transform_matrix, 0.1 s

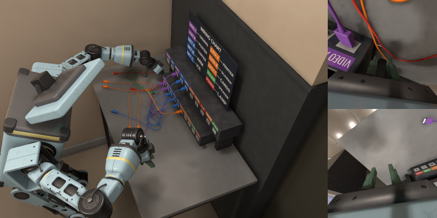R 516 -203 193, 35 1 -94, 1 100 1, 34. L 680 551 28, 62 4 -78, -30 93 -19, 25. Base. Camera 458 -985 1388, 9 67 -74, 99 -13 1
right matrix: -0.938 0.015 0.346 0.516 0.018 1.000 0.006 -0.203 -0.346 0.012 -0.938 0.193; gripper: 0.034
left matrix: -0.722 -0.301 0.623 0.680 -0.353 0.935 0.043 0.551 -0.596 -0.189 -0.781 0.028; gripper: 0.025
base: 0.000 0.000 0.000

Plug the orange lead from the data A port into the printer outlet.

left matrix: -0.722 -0.301 0.623 0.684 -0.358 0.933 0.036 0.553 -0.592 -0.197 -0.782 0.019
